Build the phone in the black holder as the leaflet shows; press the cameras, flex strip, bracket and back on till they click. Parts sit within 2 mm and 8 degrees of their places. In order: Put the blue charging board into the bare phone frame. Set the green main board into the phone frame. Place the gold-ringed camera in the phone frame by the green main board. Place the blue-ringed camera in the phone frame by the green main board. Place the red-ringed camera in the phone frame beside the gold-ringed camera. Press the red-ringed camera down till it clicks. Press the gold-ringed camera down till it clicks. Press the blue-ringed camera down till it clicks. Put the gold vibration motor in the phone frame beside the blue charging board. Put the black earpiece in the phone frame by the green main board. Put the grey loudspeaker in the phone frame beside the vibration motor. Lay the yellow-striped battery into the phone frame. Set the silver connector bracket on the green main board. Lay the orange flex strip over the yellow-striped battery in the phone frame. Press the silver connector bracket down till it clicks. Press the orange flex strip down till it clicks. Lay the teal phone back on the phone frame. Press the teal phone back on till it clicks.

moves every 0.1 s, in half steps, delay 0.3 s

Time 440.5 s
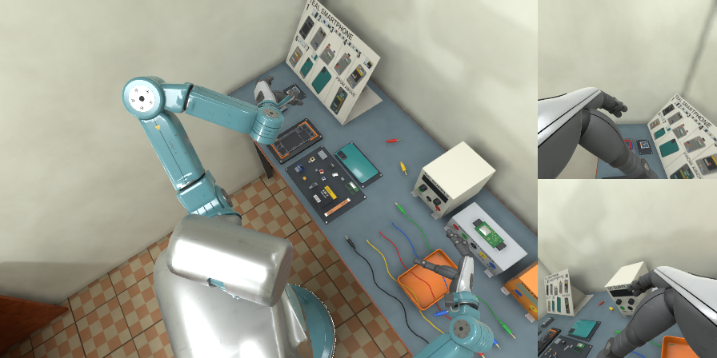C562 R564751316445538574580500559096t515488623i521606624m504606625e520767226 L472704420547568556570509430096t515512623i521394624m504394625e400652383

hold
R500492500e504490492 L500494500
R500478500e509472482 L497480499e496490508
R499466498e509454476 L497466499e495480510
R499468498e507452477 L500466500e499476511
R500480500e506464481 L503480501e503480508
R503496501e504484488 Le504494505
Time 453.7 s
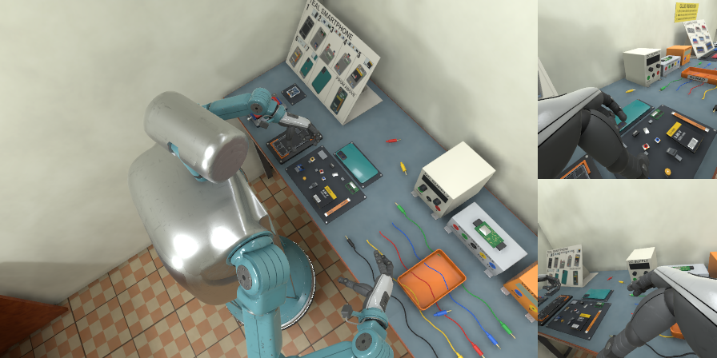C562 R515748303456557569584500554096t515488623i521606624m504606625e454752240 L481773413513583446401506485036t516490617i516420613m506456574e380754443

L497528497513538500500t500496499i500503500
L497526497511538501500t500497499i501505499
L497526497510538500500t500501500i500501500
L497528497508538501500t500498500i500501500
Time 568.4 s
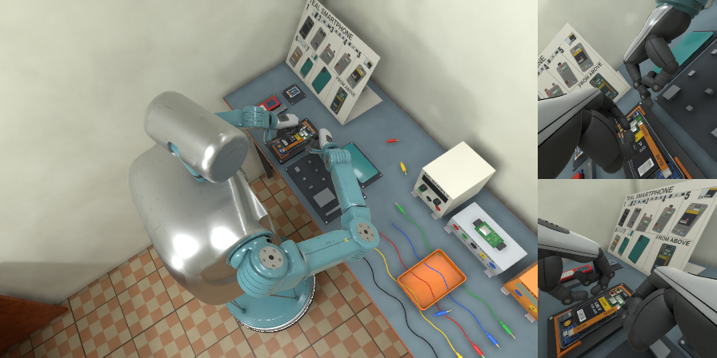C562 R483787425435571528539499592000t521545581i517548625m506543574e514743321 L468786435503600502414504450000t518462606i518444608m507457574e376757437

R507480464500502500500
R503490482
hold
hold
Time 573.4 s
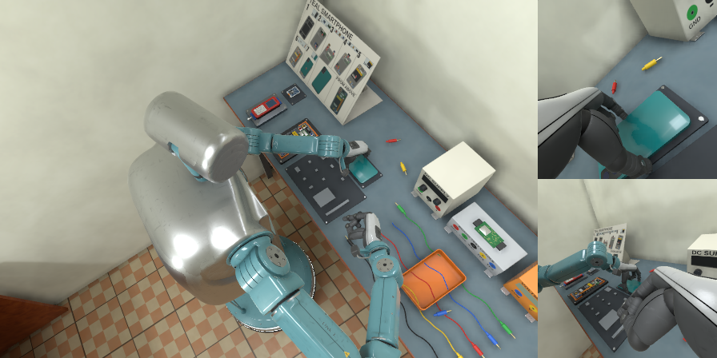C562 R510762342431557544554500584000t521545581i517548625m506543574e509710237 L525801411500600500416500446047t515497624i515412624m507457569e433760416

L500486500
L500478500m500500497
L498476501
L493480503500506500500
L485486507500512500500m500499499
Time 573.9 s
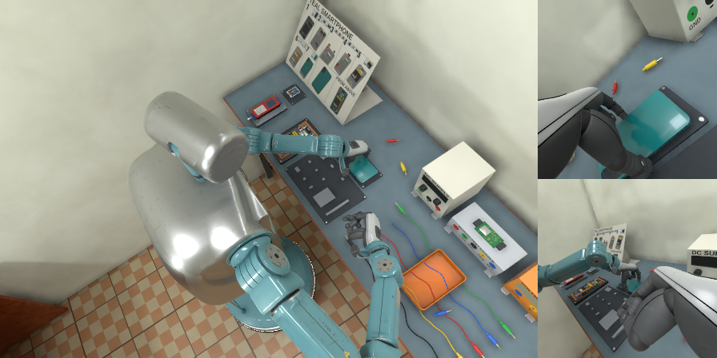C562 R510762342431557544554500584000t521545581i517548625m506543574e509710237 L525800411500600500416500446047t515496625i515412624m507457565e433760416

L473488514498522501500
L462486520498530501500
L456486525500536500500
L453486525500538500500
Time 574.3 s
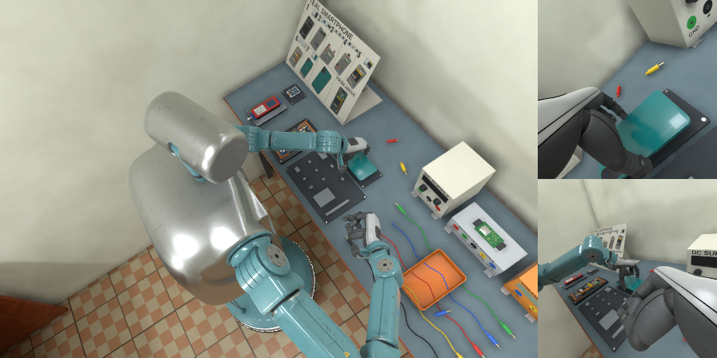C562 R510762342431557544554500584000t521545581i517548625m506543574e509710237 L523796412500600500414500450047t515496625i515412624m507456563e432760419

L452488526500538500500e447488561
L452488526500538500500
L452490526498540501500
L453492525498540501500
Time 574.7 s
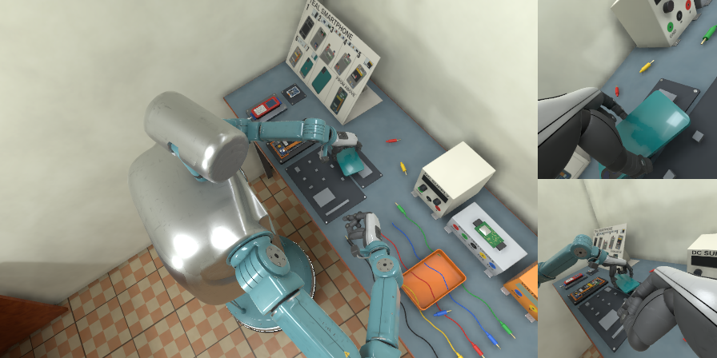C562 R510762342431557544554500584000t521545581i517548625m506543574e509710237 L515793416500600500404500472048t515496625i515412624m507456563e423760429

L453494525500538500500
L452496526500538500500
L452496526498538501500
L452498526498538501500
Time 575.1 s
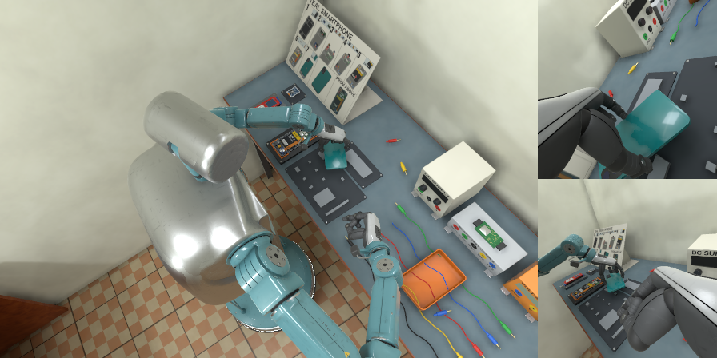C562 R510762342431557544554500584000t521545581i517548625m506543574e509710237 L505791421500600500400500500048t515496625i515412624m507456563e412756440

L453500525500538500500
L452502526500540500500
L450504525498540501500
L453504525498538501500
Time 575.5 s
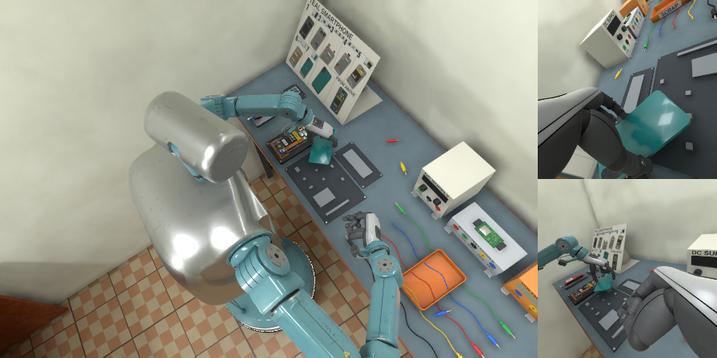C562 R510762342431557544554500584000t521545581i517548625m506543574e509710237 L495790427500600500404500527048t515496625i515412624m507456563e402750449

L453506525500538500500
L452508526500538500500
L452510526500540500500
L453510525500538500500
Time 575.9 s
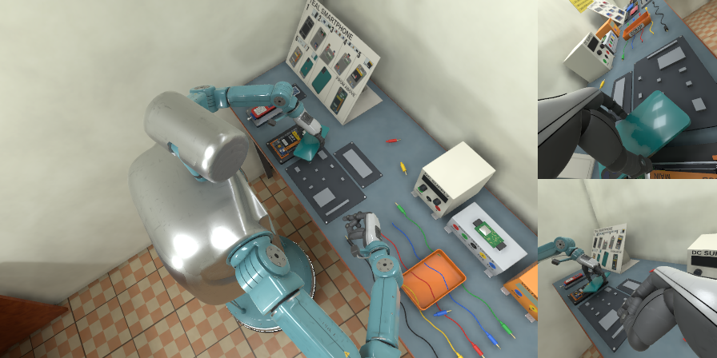C562 R510762342431557544554500584000t521545581i517548625m506543574e509710237 L485790432500600500415500552048t515496625i515412624m507456563e395744455

L456510522500536500500
L462510520498530501500
L473510514498522501500
L483508508500516500500
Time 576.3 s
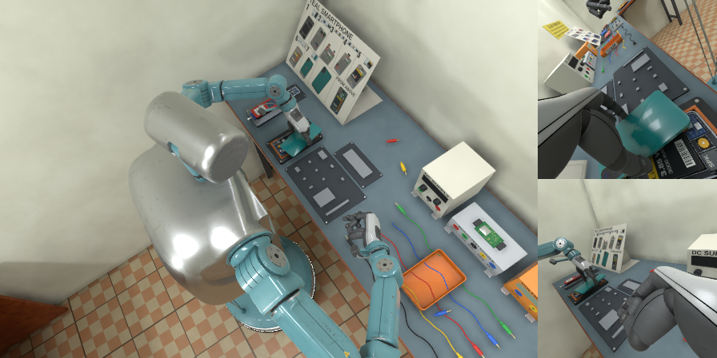C562 R510762342431557544554500584000t521545581i517548625m506543574e509710237 L475792437500600500432500574048t515496625i515412624m507456563e390740457

L491504505
L497502503501502502500
L500500500
hold
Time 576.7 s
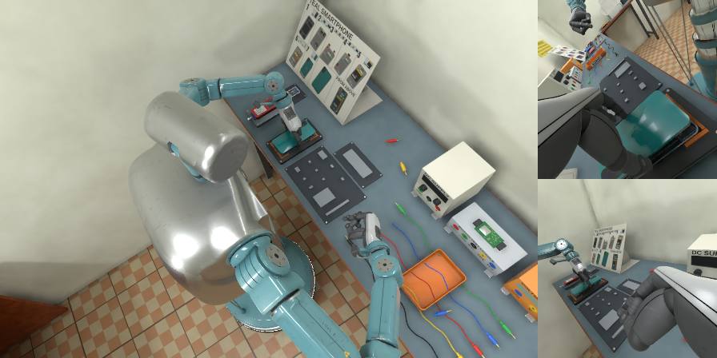C562 R510762342431557544554500584000t521545581i517548625m506543574e509710237 L469794440500600499446501584048t515496625i515412624m507456563e388739458

hold
L500506500
L500512500502500499500
L500516500
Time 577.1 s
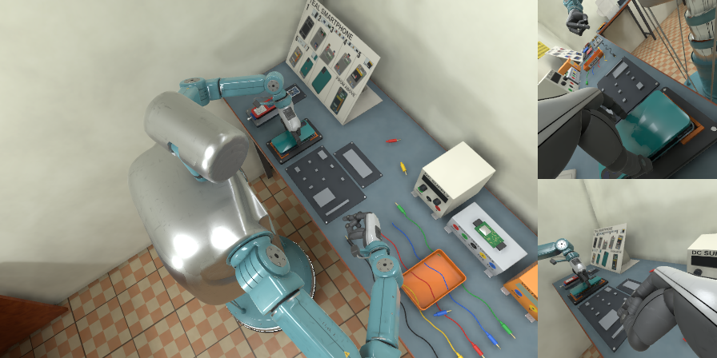C562 R510762342431557544554500584000t521545581i517548625m506543574e509710237 L468794440499600499447500585048t515496625i515412624m507456563e388739458

L500514500
L500510500
L500508500t500489500i500510500
Lt500496500i500503500
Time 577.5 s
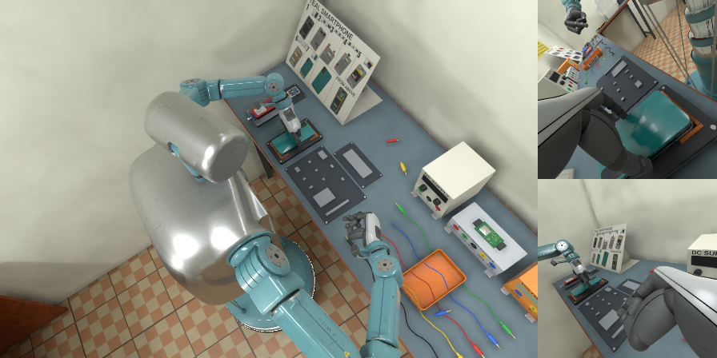C562 R510762342431557544554500584000t521545581i517548625m506543574e509710237 L468796440500600500447500585048t515496625i515412624m507456563e388740457

Lt500501500i500500501
Lt500501500i500499501
Lt500502500i500499501
Lt500502500i500498500
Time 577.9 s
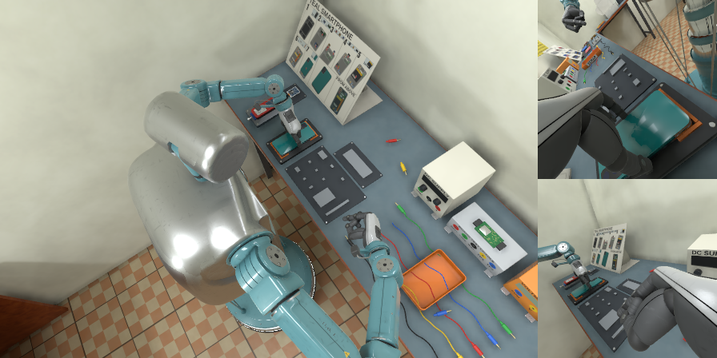C562 R510762342431557544554500584000t521545581i517548625m506543574e509710237 L468798440500600500447500585048t515497624i515411624m507456563e389740457

Lt500503500i500497500
Lm500500502
Li500498500m500501506
Lm500502507
Li500499500m500501507
Lm500500505
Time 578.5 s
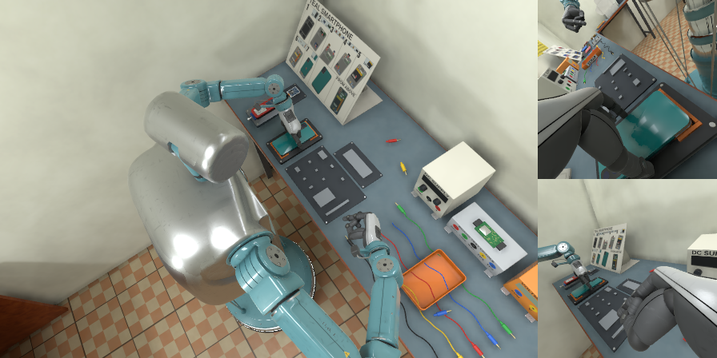C562 R510762342431557544554500584000t521545581i517548625m506543574e509710237 L468798440500600500447500585055t515501624i515407625m507456564e389740457

Lm500499504
hold
hold
L500492500
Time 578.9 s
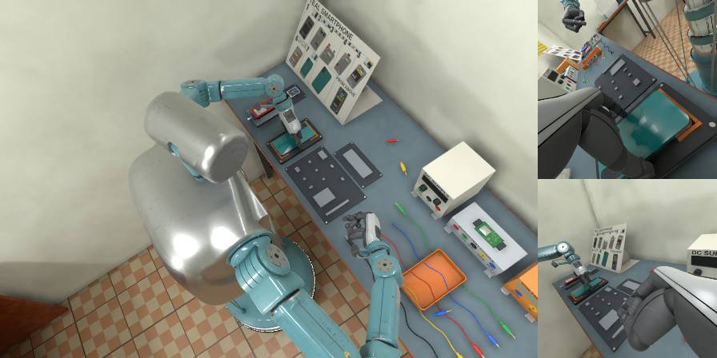C562 R510762342431557544554500584000t521545581i517548625m506543574e509710237 L468798440500600500447500585055t515501624i515406625m507457572e389740457

L500486500
L500478500
L500478500t500497500i500503500
L501494502t500494498i500509493
L501510502t500490492i500513486
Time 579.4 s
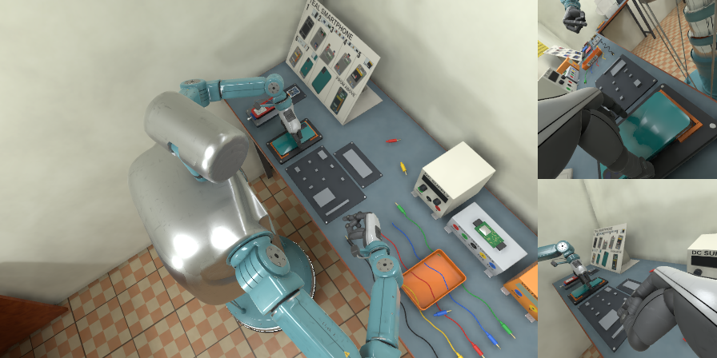C562 R510762342431557544554500584000t521545581i517548625m506543574e509710237 L468796440500600500447500585055t515501624i515406625m507456574e388740457

L500512500t500487484i501512483
Lt501490485i500503492
L500502500t500496491i501503495
Lt500500499i500500499
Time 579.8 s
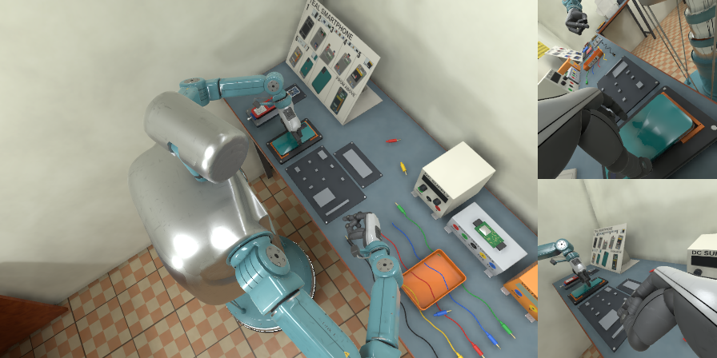C562 R510762342431557544554500584000t521545581i517548625m506543574e509710237 L468795440500600500447500585043t515494622i515416619m507456574e388739458

Lt499498501i500503499m500500499
Lt500498498i500501499m499500500
L500504500t500498499i500501500
L500512500499500498500t500500498i500500499m500500501
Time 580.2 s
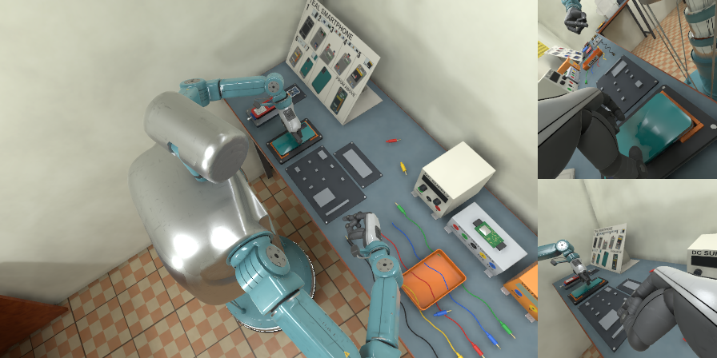C562 R510762342431557544554500584000t521545581i517548625m506543574e509710237 L468796440500600500447500585031t516485609i516422608m507456574e388740458

L500516500t500501500i500502499
L500516500t500498500i500504499m500500498
L500514500m500500497
L500514500t500501500i500499501m500500501
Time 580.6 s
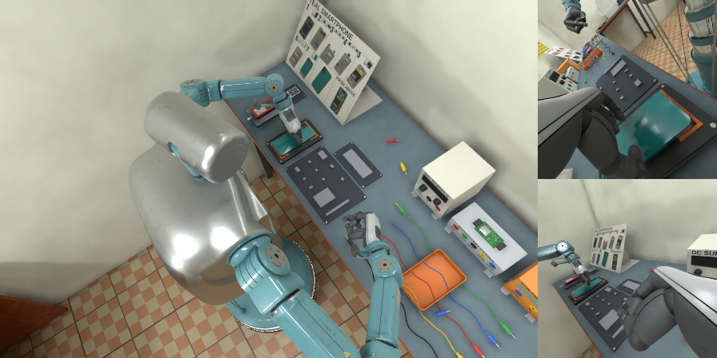C562 R510762342431557544554500584000t521545581i517548625m506543574e509710237 L468797440500600500447500585029t516483607i516423607m506456574e388740457

L500514500t501500499m500500502
L500516500t500500499
L500520500i500498500
L499524498
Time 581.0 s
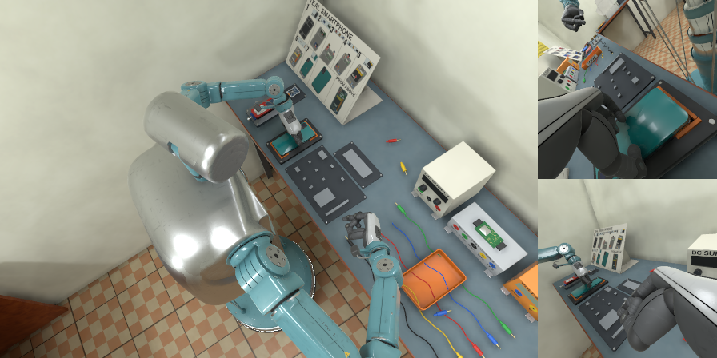C562 R510762342431557544554500584000t521545581i517548625m506543574e509710237 L468800440501600500447501585026t516482607i516426607m506457573e389741456

L499526498t500501500i499498501
hold
L499520498
L499512498i499498502
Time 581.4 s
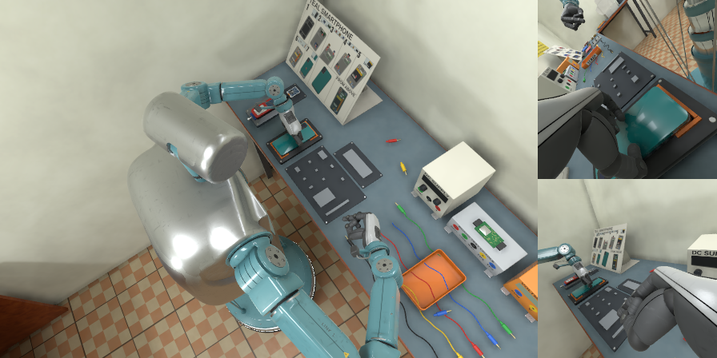C562 R509762342431557544554500584000t521545581i517548625m506543574e509710237 L469800441501600500447501585026t516482606i517424606m506456574e389742456

L499502498
L499492498
L499482498t500502501i499497502
L499476498t500501500i499499500
L507476489t500499500i500501499
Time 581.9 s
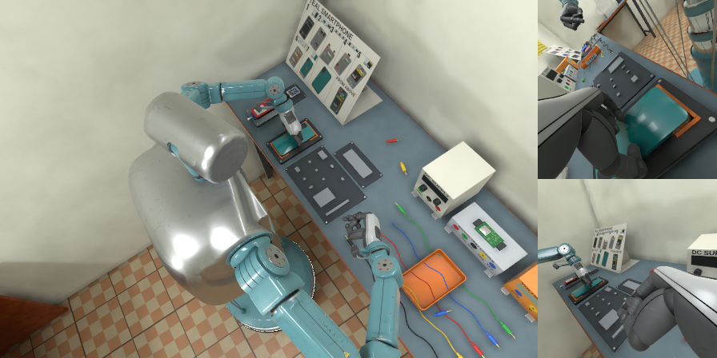C562 R510763342431557544554500584000t521545581i517548625m506543574e509710237 L469800441501600500447500585027t516482606i516425607m506456574e389742456

L519476469t500499500
L522482464
L512490480
L503498495
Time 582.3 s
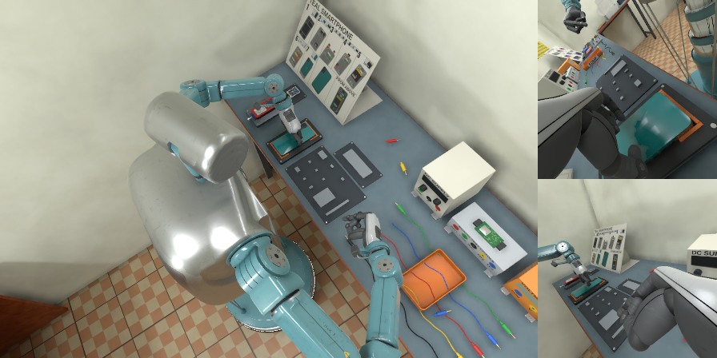C562 R510762342431557544554500584000t521545581i517548625m506543574e509710237 L469796440501600500447501585029t516483607i516422608m506456574e389740457

L500500500
hold
L500498500t500503501i500498501
L500492497496496501500t499508509i499492510
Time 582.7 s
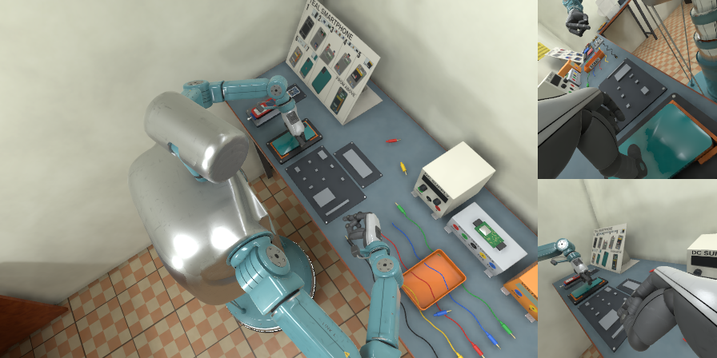C562 R510762342431557544554500584000t521545581i517548625m506543574e509710237 L472794435501600500447501585028t516483607i516423608m506456574e391741457

L502482493491492502500t499511514i499487517
L501470486485486504500t501515515i500484515
L503460482481480508500t502517509i500486507
L502458480476476509500t503517503i501486500
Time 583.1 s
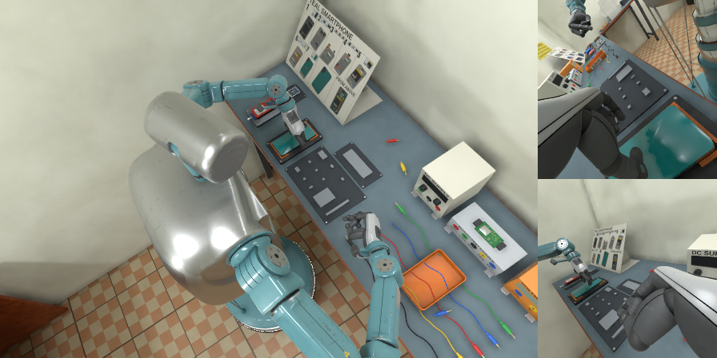C562 R510762342431557544554500584000t521545581i517548625m506543574e509710237 L472793435500600498445502584036t515488612i515417615m506456574e391741457

L504456479476474509500t499511499i500491498
L502458478476474512500t498506499
L504458476474474513500e495490507
L504460476474476513500
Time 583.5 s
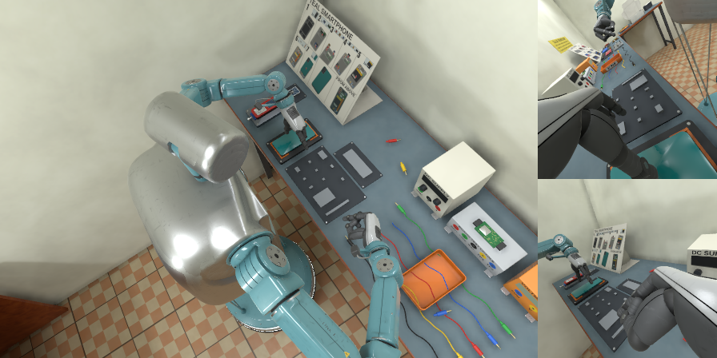C562 R510762342431557544554500584000t521545581i517548625m506543574e509710237 L472785430497599483434510574067t517509624i515397625m506456574e390740457

L504462476476476514500
L504466476477476516500
L504468476478476518500
L502470478478478518500
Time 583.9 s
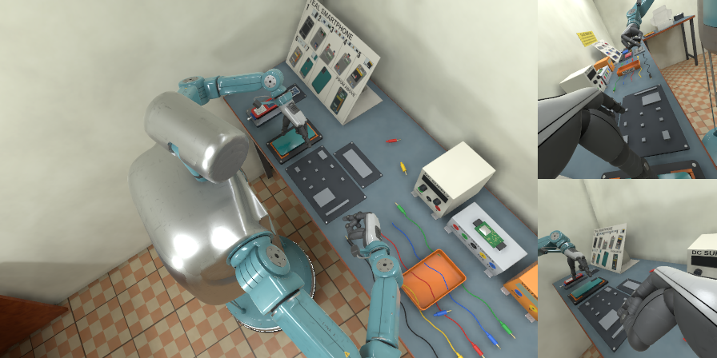C562 R510762342431557544554500584000t521545581i517548625m506543574e509710237 L473776425492594466420515559072t515512623i515394624m506456574e388738458

L504472479477478519500
L504474476477478519500
L504476476478478520500
L504480479479482519500
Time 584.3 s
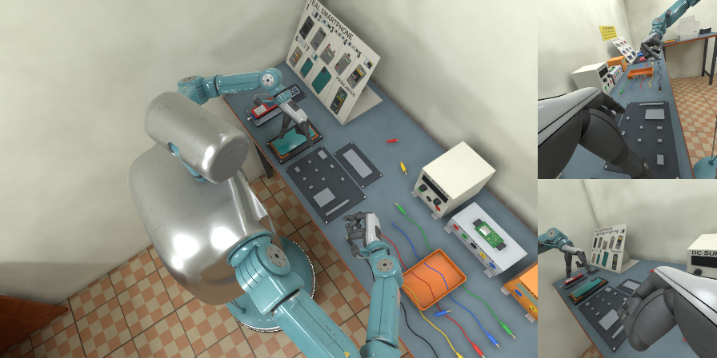C562 R510762342431557544554500584000t521545581i517548625m506543574e509710237 L473769419488586450410512542072t515512623i515394624m506456574e388738459

L503484482483486517500
L503488485487490513500
L502494490492492509500
hold
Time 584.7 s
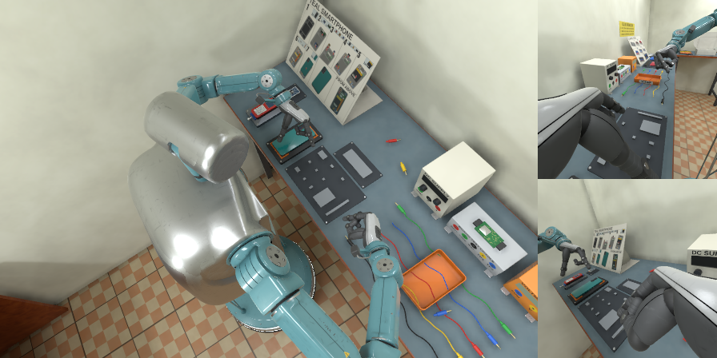C562 R510762342431557544554500584000t521545581i517548625m506543574e509710237 L474764414485575435404504527072t515512623i515394624m506456574e387738459

L499500498
hold
hold
hold
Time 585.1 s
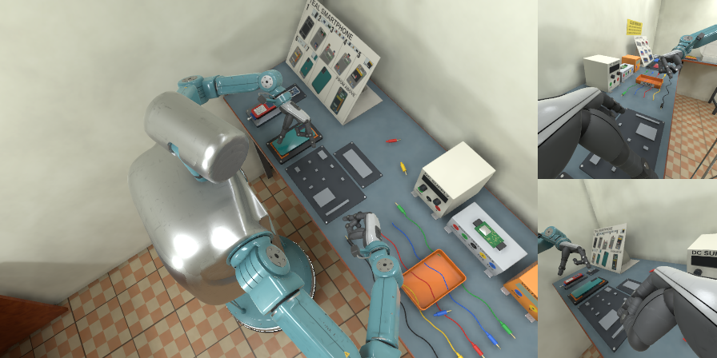C562 R510762342431557544554500584000t521545581i517548625m506543574e509710237 L474762412484571431403500523072t515512623i515394624m506456574e388738459

hold
hold
hold
hold
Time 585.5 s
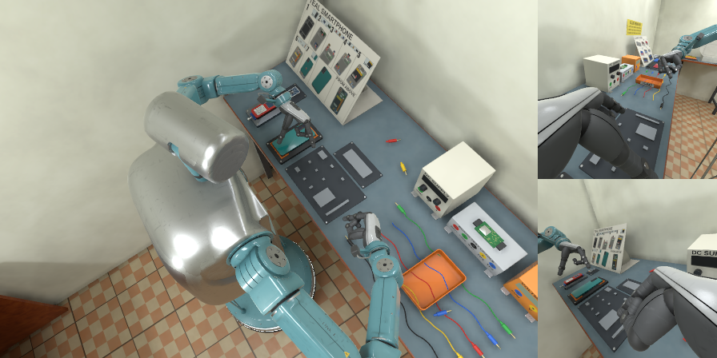C562 R510762342431557544554500584000t521545581i517548625m506543574e509710237 L474762412484571431403500523072t515512623i515394624m506456574e388738459

hold
hold
hold
hold
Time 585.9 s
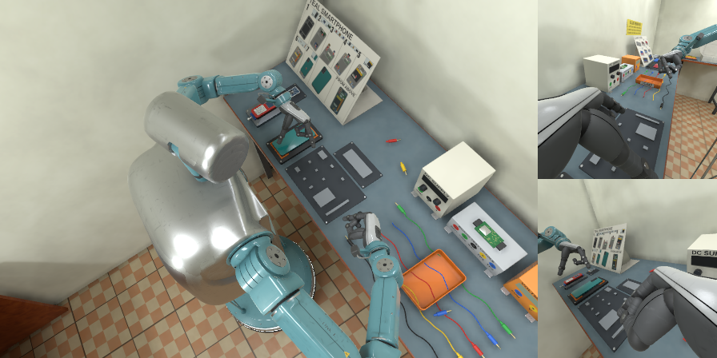C562 R510762342431557544554500584000t521545581i517548625m506543574e509710237 L474762412484571431403500523072t515512623i515394624m506456574e388738459

hold
hold
hold
hold
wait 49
done
